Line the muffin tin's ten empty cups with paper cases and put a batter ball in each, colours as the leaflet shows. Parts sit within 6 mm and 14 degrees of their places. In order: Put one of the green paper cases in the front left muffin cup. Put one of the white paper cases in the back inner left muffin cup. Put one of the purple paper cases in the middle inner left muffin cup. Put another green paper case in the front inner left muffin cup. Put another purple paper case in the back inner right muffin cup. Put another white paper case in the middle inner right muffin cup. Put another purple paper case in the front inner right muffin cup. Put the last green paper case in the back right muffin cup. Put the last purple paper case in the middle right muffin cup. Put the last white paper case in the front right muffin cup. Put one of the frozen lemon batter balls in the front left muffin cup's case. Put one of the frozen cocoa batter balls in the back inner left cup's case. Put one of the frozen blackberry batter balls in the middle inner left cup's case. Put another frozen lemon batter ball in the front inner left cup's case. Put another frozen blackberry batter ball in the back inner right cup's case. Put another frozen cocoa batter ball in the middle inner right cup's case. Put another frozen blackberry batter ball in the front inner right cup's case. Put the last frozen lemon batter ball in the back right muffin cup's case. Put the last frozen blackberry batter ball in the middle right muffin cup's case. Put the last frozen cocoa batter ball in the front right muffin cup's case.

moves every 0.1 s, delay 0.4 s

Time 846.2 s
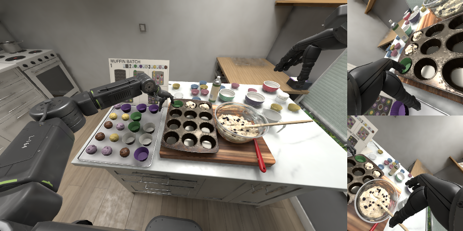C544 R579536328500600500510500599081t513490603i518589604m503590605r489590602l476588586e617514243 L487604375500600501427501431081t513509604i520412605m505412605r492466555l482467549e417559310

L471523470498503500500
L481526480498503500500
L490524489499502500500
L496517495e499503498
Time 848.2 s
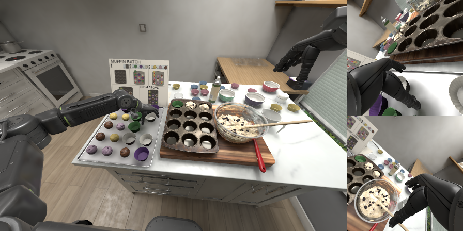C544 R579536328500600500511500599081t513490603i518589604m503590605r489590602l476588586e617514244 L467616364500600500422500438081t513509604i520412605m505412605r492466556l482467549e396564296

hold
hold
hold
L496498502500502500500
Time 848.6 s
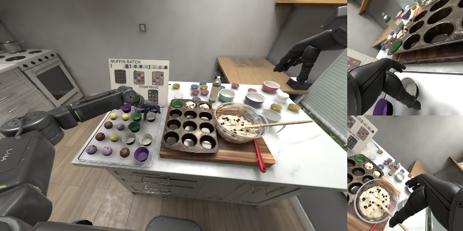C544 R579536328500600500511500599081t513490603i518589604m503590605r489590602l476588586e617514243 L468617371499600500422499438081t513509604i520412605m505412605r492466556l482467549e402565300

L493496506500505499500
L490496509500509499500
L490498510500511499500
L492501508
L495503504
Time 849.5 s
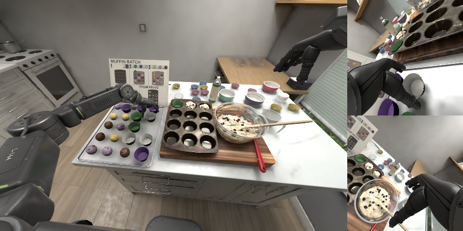C544 R579536328500600500511500599081t513490603i518589604m503590605r489590602l476588586e617514243 L464616375501600500415500447081t513509604i520412605m505412605r492466556l482467549e404566302

hold
L500507499
L500513498
L500514498
L500510499e503501502
hold
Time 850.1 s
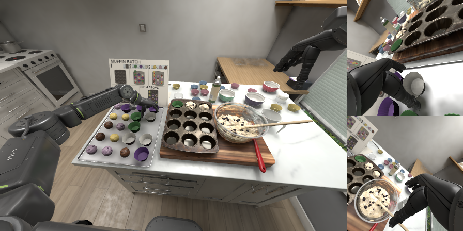C544 R579536328500600500511500599081t513490603i518589604m503590605r489590602l476588586e617514243 L464617375500600500415500447081t513509604i520412605m505412605r492466556l482467549e404566302

hold
hold
hold
L499499498500502500500t500495501i500504501m500503500
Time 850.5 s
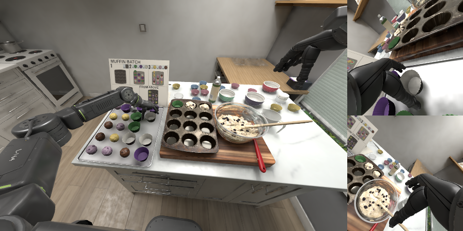C544 R579536328500600500511500599081t513490603i518589604m503590605r489590602l476588586e617514243 L464621375500600500415500447081t513509604i520412605m505412605r492466556l482467549e405568302

L499499498500503500500t500489501i500510501m500508500
Lt500486500i500513500m500512500
Li500511500m500512500
L500496498t500499500i500499500m500502500
L500492499t500496501i499500501m500501500r500500498l500500499
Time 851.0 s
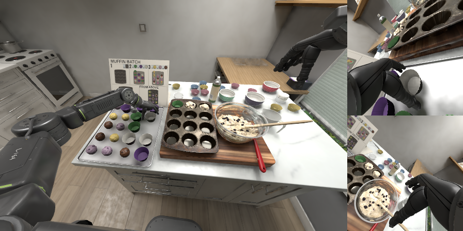C544 R579536328500600500511500599081t513490603i518589604m503590605r489590602l476588586e617514243 L464622375500600500415500448081t513508604i520413605m505413605r492466556l482467549e405567302

L500484499t500494501m500499500l500500498
L501476499t500492500i499505500m500504500r500500497
L507466498t500494500i500505500l500500498
L515459497r500500498l500500498
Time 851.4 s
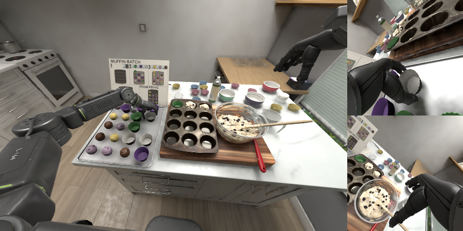C544 R579536328500600500511500599081t513490603i518589604m503590605r489590602l476588586e617514243 L464621375500600500414500449061t513498604i520424606m505424605r492466556l482467549e405568302

L530458495r500500498
L544464494r500500498l500500498
L555475493r500500498e527487517
L560485492e532490518
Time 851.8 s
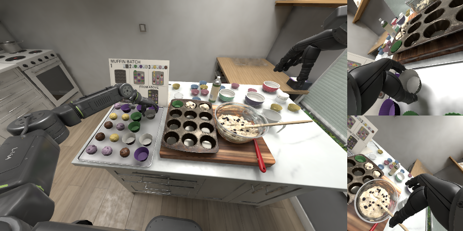C544 R579536328500600500511500599081t513490603i518589604m503590605r489590602l476588586e617514243 L465614375500600500414500449059t513495605i520423606m505424605r492466553l482467547e404565302

L563492492e536492518
L564497491r499499499l500499499
L564498491501499500500
L564499491
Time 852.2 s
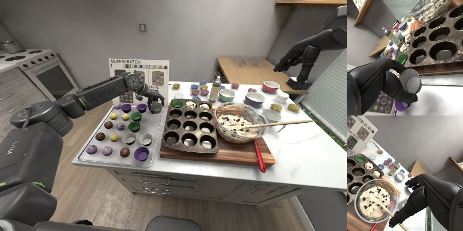C544 R579536328500600500511500599081t513490603i518589604m503590605r489590602l476588586e617514244 L478602374500600500414500449059t513496605i520424606m505424606r492466550l482467545e409560306

L563499491
L564499491e551496510
L563500492
L563502492
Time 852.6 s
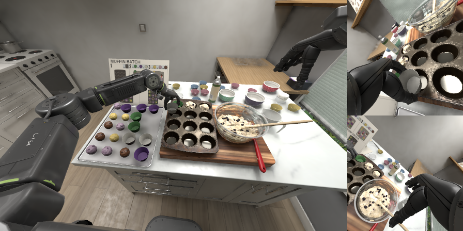C544 R579536328500600500511500599081t513490603i518589604m503590605r489590602l476588586e617514243 L497600371500600499414500449059t513496605i520424606m505424606r492466549l482466544e422557312

L558506492
L551511492
L538516494
L525518496501499500500
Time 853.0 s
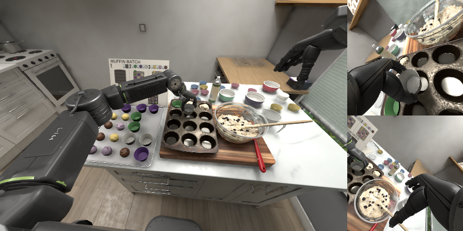C544 R579536328500600500511500599081t513490603i518589604m503590605r489590602l476588586e617514243 L522600369500600500414499449059t513496605i520424606m505424605r491465549l482466544e439556316

L512516498
L504511498
L500506498
hold
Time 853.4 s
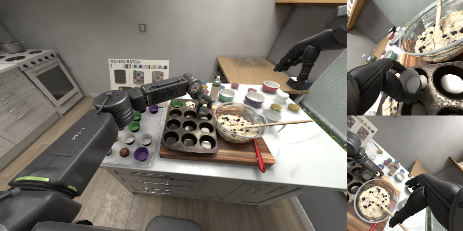C544 R579536328500600500511500599081t513490603i518589604m503590605r489590602l476588586e616514243 L540604367500600499414499449059t513496605i520424606m505424605r491465549l482466544e456558316

hold
hold
L498503499t500496500i500502500m500502500r500499499
L498506500t500499500i500501500m500501500r500500499
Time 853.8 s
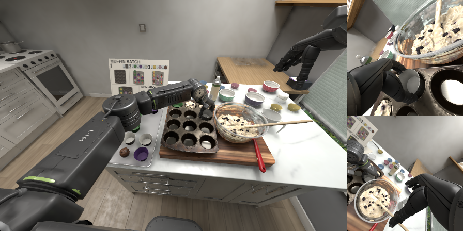C544 R579536328500600500511500599081t513490603i518589604m503590605r489590602l476588586e616514243 L543608366499600500415500448059t513496605i520424606m505424605r491465549l482466544e460560315

L498506500t500501500i500499500m500499500r500501500
L498504499t500501500m500498500r500500501
Lt500502500i500498500m500498500
L498498499t500502500i500497500m500497500
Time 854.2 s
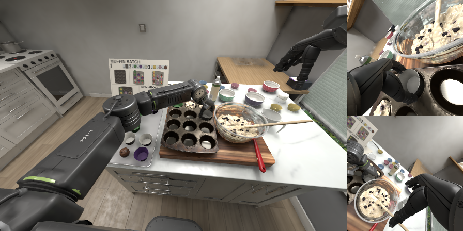C544 R579536328500600500511500599081t513490603i518589604m503590605r489590602l476588586e616514243 L543609366499600500415500448059t513496605i520424606m505424606r491465549l482466544e460561315

L499493499t500506500i500494500m500494500r500500501l500500501
L498488499t500510499i500494500m500491500r500500502
L492484501i500494499r500500503l501502503e496491502
L482481504l501502503e487489503
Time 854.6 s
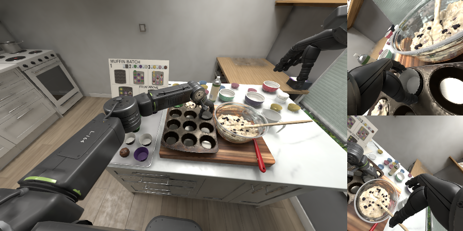C544 R579536328500600500511500599081t513490603i518589604m503590605r489590602l476588586e616514243 L543611366499600500415500448063t513498605i520422606m505422606r491465549l482466544e460562315

L467483510500499500500e476490504
L454488515500498500500t500501500m500499500r500500502e466494503
L443493518500497500500l500500502
L438495520500497499500
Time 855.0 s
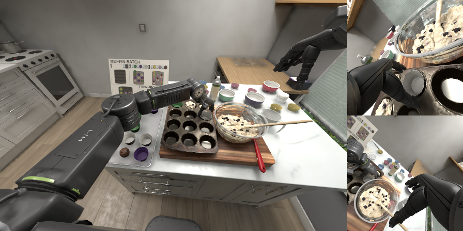C544 R579536328500600500511500599081t513490603i518589604m503590605r489590602l476588586e616514243 L542607367500600500415500448081t513507604i520414605m505414606r491465552l482467546e459560315

L435498521499497499500r500500501
L435499522499497500500l500500501
L435499522500497500500r500501501e466503495
L435499522500497500500e469502494
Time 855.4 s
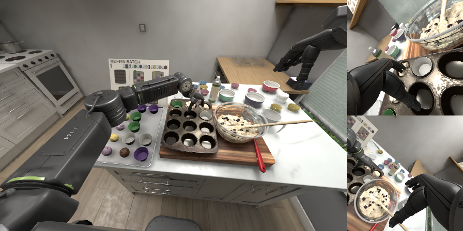C544 R579536328500600500511500599081t513490603i518589604m503590605r489590602l476588586e616514243 L527603372500600501416500446081t513509604i520413605m505413606r492465554l482468548e448557316

L434500521500497500500e471500494
L434500521500497500500
L435503522500497500500
L437507521500497500500
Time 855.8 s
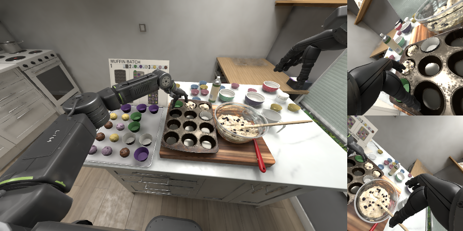C545 R579536328500600500511500599081t513490603i518589604m503590605r489590602l476588586e617514243 L505603380500600500418500443081t513509604i520413605m505412606r492466555l482468550e434559315

L444517518500497501500
L454525515500497501500
L469529509
L482529505500498500500
